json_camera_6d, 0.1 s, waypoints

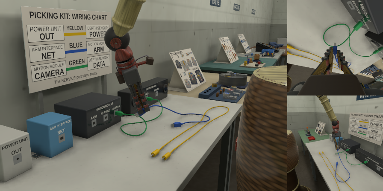R -6 42 1025, 29 81 50, -25 -44 86, 13. Base. Camera 405, 1 -97 -25
{"arm": {"position": [-0.006, 0.042, 1.025], "rotation": [-0.925, 0.374, -0.073, -0.248, -0.444, 0.861], "gripper": 0.013}, "base": [0.000, 0.000, 0.000]}

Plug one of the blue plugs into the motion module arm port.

{"arm": {"position": [-0.060, 0.059, 0.982], "rotation": [-0.926, 0.311, 0.213, -0.128, -0.790, 0.600], "gripper": 0.000}, "base": [0.000, 0.000, 0.000]}
